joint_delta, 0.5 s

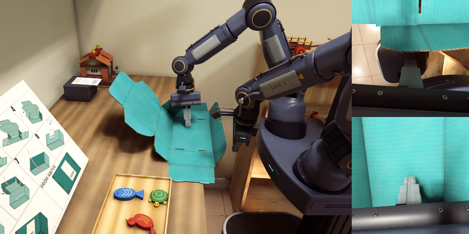R joints -38 47 -52 99 36 61 -111, 453 -137 847, -13 28 -95, 99 -6 -15, 0. L joints 5 22 33 128 -26 41 37, 315 62 877, -2 -24 -97, -19 -95 24, 0. Torso joints 448. Base. Camera 567 791 1393, -6 -87 -49, -100 4 5

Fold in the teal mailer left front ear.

R505507505504504494497500 L497571462370468576515500 B500500500
